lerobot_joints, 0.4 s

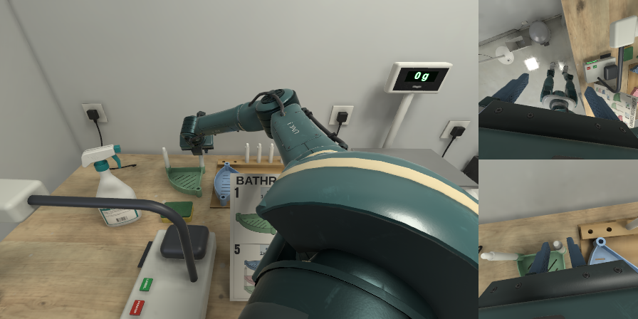R joints 90 59 -117 61 -119 48 77, 584 -615 114, 39 -52 -76, -80 -60 0, 34. L joints 152 19 -121 79 -34 100 -132, 403 106 516, 0 0 -100, 0 -100 0, 110. Torso joints 502. Base. Head -58 34. Camera 76 -75 568, 43 -70 -57, -85 -52 0
{"right_j1.pos": 90.0, "right_j2.pos": 58.5, "right_j3.pos": -117.0, "right_j4.pos": 60.7, "right_j5.pos": -119.1, "right_j6.pos": 48.4, "right_j7.pos": 77.1, "right_grip.pos": 31, "left_j1.pos": 152.4, "left_j2.pos": 19.2, "left_j3.pos": -121.3, "left_j4.pos": 78.9, "left_j5.pos": -33.7, "left_j6.pos": 99.8, "left_j7.pos": -132.4, "left_grip.pos": 100, "t1.pos": 502.2, "forward.pos": 0.0, "left.pos": 0.0, "turn_left.pos": 0.0, "pan.pos": -58.4, "tilt.pos": 34.4}

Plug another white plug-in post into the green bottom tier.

{"right_j1.pos": 101.3, "right_j2.pos": 69.8, "right_j3.pos": -117.9, "right_j4.pos": 73.2, "right_j5.pos": -119.2, "right_j6.pos": 58.1, "right_j7.pos": 74.1, "right_grip.pos": 31, "left_j1.pos": 152.5, "left_j2.pos": 19.2, "left_j3.pos": -121.3, "left_j4.pos": 78.9, "left_j5.pos": -33.7, "left_j6.pos": 99.8, "left_j7.pos": -132.3, "left_grip.pos": 100, "t1.pos": 502.2, "forward.pos": 0.0, "left.pos": 0.0, "turn_left.pos": 0.0, "pan.pos": -58.3, "tilt.pos": 34.4}
